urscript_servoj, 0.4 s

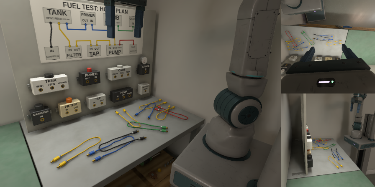R joints -46 -2 -3 87 -2 93 44, 344 254 492, 4 0 -100, 3 100 0, 93. Torso joints 599. Camera 2 610 509, 57 -73 -37, -78 -63 4
servoj([-0.7980, -0.0273, -0.0482, 1.5202, -0.0323, 1.6162, 0.7736])
rq_move(39)
set_torso([0.599])

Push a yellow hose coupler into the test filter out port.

servoj([-0.7003, -0.0382, -0.1321, 1.7669, -0.0816, 1.3184, 0.6528])
rq_move(70)
